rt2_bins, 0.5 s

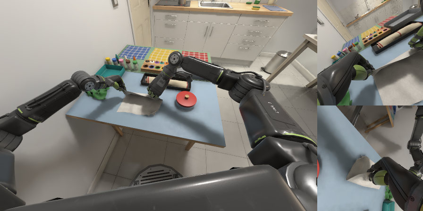R 511 -48 70, 34 28 -90, -79 61 -11, 0, tips 13 56 119, 23 53 126, 4 46 125, -13 47 121, -27 49 109. L 575 132 76, 8 -27 -96, -91 38 -19, 0, tips 12 -48 123, 22 -51 126, 2 -50 127, -13 -47 122, -28 -49 109. Base. Camera 97 -10 517, 60 -9 -79, -14 -99 0

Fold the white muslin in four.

0 104 137 122 120 117 148 255 128 128 128 128 128 128 128 128 128 128 128 128 128 128 128 104 138 120 124 115 126 255 128 128 128 128 128 128 128 128 128 128 128 128 128 128 128 128 128 128
